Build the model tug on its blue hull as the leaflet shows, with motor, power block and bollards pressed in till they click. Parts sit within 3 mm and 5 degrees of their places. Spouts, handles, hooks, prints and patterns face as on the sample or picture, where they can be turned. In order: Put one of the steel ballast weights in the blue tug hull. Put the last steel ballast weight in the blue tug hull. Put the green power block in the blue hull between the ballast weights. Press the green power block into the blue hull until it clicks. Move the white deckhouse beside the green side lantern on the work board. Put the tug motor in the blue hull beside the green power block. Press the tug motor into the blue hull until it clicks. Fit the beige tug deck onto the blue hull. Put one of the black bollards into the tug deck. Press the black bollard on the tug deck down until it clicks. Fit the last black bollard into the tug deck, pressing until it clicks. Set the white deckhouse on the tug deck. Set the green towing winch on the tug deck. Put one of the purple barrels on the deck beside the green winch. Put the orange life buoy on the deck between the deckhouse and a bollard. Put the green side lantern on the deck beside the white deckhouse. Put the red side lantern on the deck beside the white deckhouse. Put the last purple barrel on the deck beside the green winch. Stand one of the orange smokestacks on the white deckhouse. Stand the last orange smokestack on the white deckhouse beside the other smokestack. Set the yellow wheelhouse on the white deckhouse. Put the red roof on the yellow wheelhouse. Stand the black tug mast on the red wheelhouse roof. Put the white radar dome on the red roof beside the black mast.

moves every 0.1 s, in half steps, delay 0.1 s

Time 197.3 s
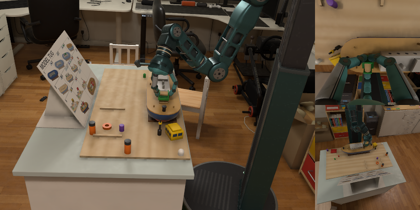C530 R508647525498600501548500588029t500490653i509505652m459524653e568630551

R500506502494500497500
R500510502492500497500
R500512500
R500512500
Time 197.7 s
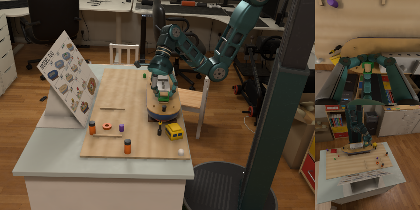C530 R508649525499600497548503588029t500490653i509505652m459524653e569631552

R500512500
R500512500
R500512500
R500512500
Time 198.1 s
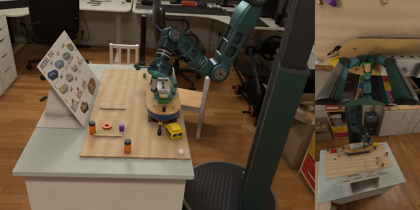C530 R508651525500600497548503588029t500490653i509505652m459524652e570631552

R500510500
hold
hold
R500504500t500496500i504502500m499500500
Rt500494499m491505500
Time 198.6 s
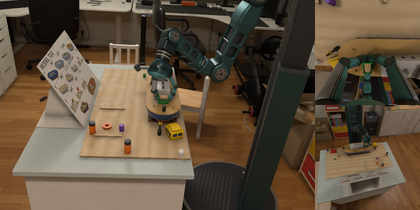C530 R508652525499600497548503588029t500490652i509505652m459524652e571631552

Ri504503500m490506500
Rt500494499i504503500m491505500
Rt500494500i505503500m499501500
Rt500496501i504502501m503498500
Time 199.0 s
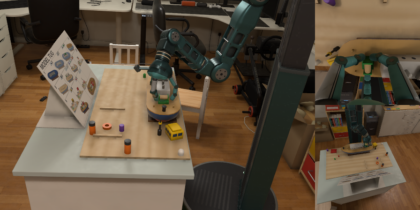C530 R508653525499600497548503588043t500484651i513508652m450529653e572632553

Rt500499501
hold
hold
hold
R500494500
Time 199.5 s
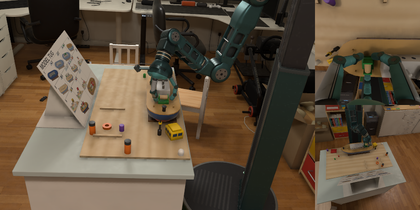C530 R508653525499600497548503588046t500480652i517510652m453527653e572632553

R500486500
R498476500
R498470500
R500474500
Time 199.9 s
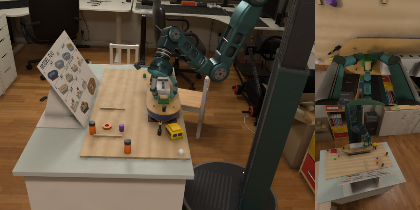C530 R508649525499600497548503588046t500480652i517510652m453527653e570631552

R500482500
hold
hold
R500500500
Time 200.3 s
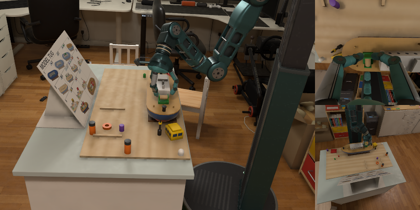C530 R508646525499600497548503588046t500480652i517510652m453527653e568630552

hold
R500498500t500495500i504502500m502499500
R496492496m507496500
R489486491m510494500
R470490475m510494500
R449498459502500500500m510494500
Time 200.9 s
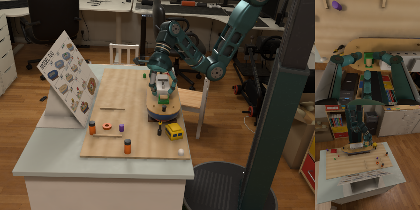C530 R507644524499600497548503588047t500476652i521512652m460523653e566630551

R431512444m511494500
R421524437502500500500m511494500
R418530434m511494500
R418532432502498500500t500504499i496498498m503498499
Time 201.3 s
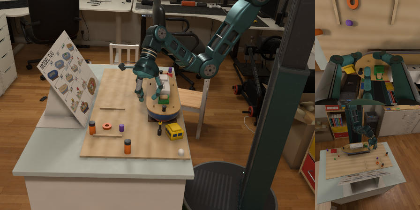C530 R493647512500600498548501588037t500475652i521512653m472516653e557625546

R421536437t500510496i487493494m510494495
R429540441t500499500i501501500m503498500
R446542455500500502500
R463542471
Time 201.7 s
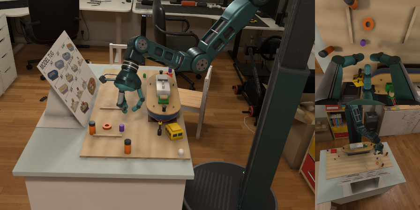C530 R477655500501600500547500588025t500479651i516509650m479512651e546616539

R479536486500500502500t500498501
R491524493
R498512498
hold
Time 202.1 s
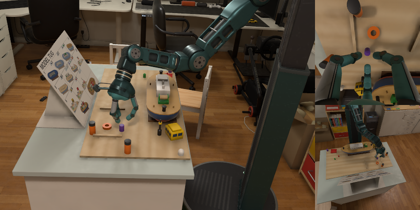C530 R473661497500600500547500588033t500475652i521512652m479512652e542613536

hold
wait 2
R500506502
R500514502
R500526500
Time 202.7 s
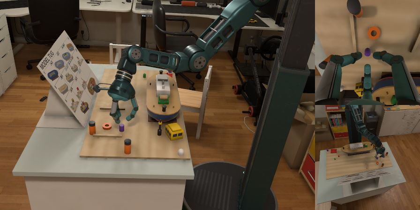C530 R473662497500600500547500588033t500475652i521512652m479512652e542613536

R500534500
R500536500
R500532500
R500522500
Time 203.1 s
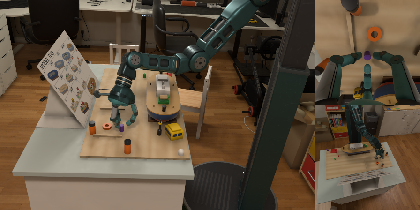C530 R473668497500600500547500588033t500475652i521512652m479512652e543614536

R500514500
R500506500
hold
hold
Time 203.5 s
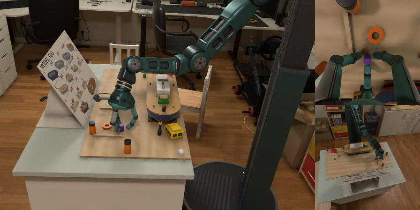C530 R473672497500600500547500588033t500475652i521512652m479512652e543614536

R500500500t500505500i496498500m505497500
Rt500511500i491495500m510494500
Rt500508500i493496500m507496500
Rt500504498i495497498m505497497
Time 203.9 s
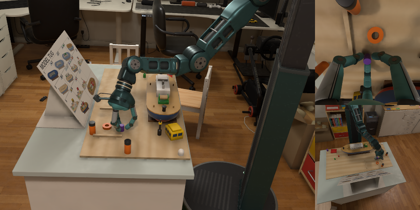C530 R473672497500600500547500588020t500483653i516509652m484509653e543614537

Rt500507496i491495495m510494494
Rt500511495i487492493m514492492
Rt500510496m513493494
hold
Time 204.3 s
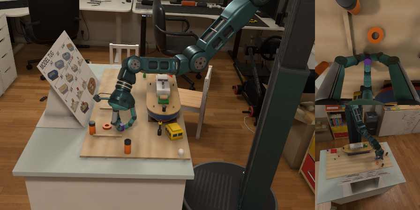C530 R473672497500600500547500588015t500485652i514508651m487508651e543614537

hold
R500490500
R502476500
R508460505
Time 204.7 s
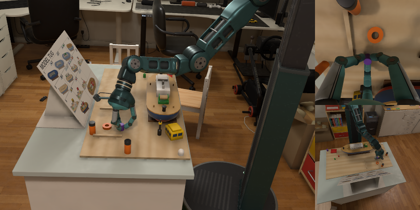C530 R473670497500600500547500588015t500485652i514508652m487508652e543614537

R517448510
R536440521
R555440533500502500500
R572442543
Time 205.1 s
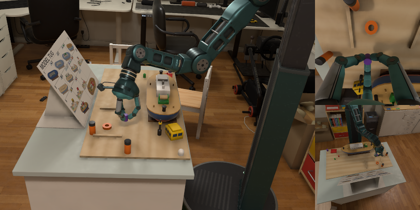C530 R478660500500600500547501588015t500485652i514508652m487508652e546617538

R582446548502502500500
R582452550502502500500
R578462547502502500500
R567476538
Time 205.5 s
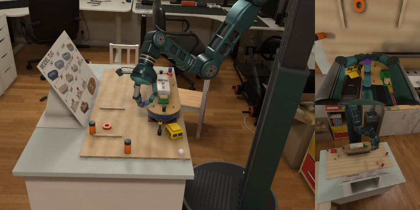C530 R494649509498600500548501588015t500485652i514508652m487508652e556624543

R551492531500502498500
R532506519500502498500
R515514509
R504512502
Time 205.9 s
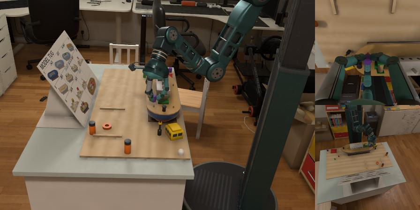C530 R504648515498600500549501587015t500485652i514508652m487508652e564628547

hold
hold
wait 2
R500502500
R498506500500500498500
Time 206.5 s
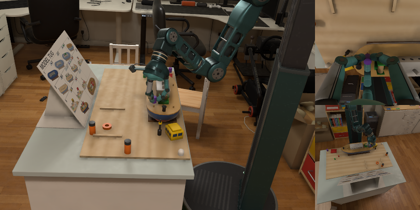C530 R504649515498600500549501587015t500485652i514508652m487508652e565629547

R498510500
R498510500498500498500
R500512500
R500512500
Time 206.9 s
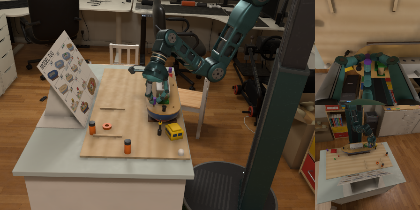C530 R504650515500600500549500587015t500485652i514508652m487508652e565629547

R500512500
R500512500m511492494
R500514500i489492494m511492494
R500514500i489492494m511492494
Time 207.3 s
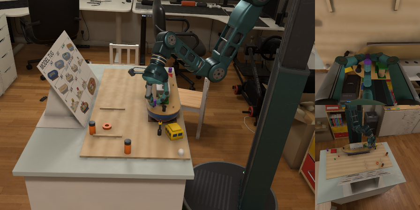C530 R504653515500600499549500587015t500485652i514508652m487508652e566629548

R500508500i489492494m511492494
R500504500i489492494m511492494
Ri489492494m511492494
Ri489492494m511492494
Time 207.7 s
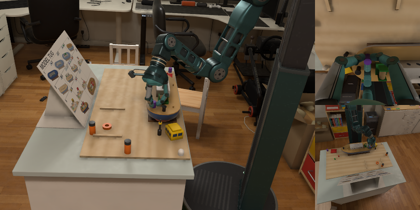C530 R504654515499600499549501587015t500485652i514508651m486508652e567630548

Ri489493494m511492494
R500502500t500504498i495496497m505496497
R500498500t500499500i500500501m500500501
Ri501500500m499500500
R500498500t500499500i501501500m499501500
Rt500498500i502501499m498501499
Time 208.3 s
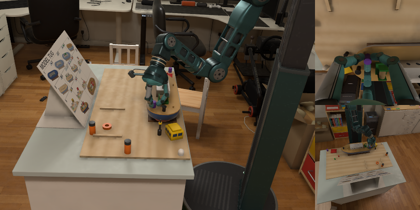C530 R504654515500600500549500587018t500483652i515509652m485509653e567630548

Rt500497500i503502500m497502500
Rt500497500
Rt500497500m497501500
R500494500m498501500
